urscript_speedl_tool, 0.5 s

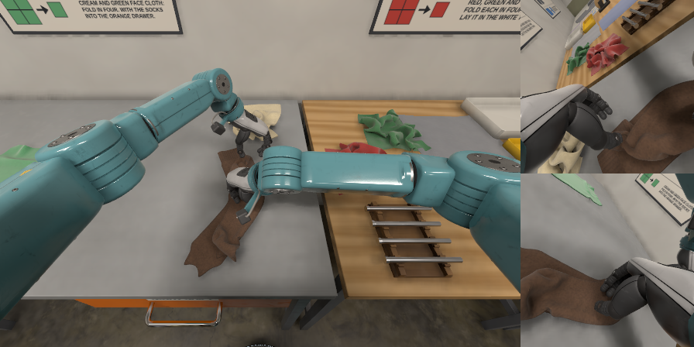R -43 464 311, 0 100 0, -64 0 77, 20, tips 15 30 124, 21 64 125, 4 64 125. L -24 446 472, -12 99 -3, -95 -12 -27, 40, tips 15 -20 125, 21 -74 125, 4 -74 125. Base. Head 0 49. Camera 1317, 0 75 66, 100 0 0

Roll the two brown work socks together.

speedl(in_tool([0.004, 0.005, 0.028, 0.00, 0.00, 0.00]), a=5) # right
rq_move(203) # right
set_thumb([0.000, 0.000, 0.000]) # right
set_index([0.000, 0.000, 0.000]) # right
set_middle([0.000, 0.000, 0.000]) # right
speedl(in_tool([0.002, -0.005, 0.014, -0.02, 0.01, 0.06]), a=5) # left
rq_move(149) # left
set_thumb([0.000, 0.000, 0.000]) # left
set_index([0.000, 0.000, 0.000]) # left
set_middle([0.000, 0.000, 0.000]) # left
set_base([0.000, 0.000, 0.000])
set_head([0.00, 0.00])
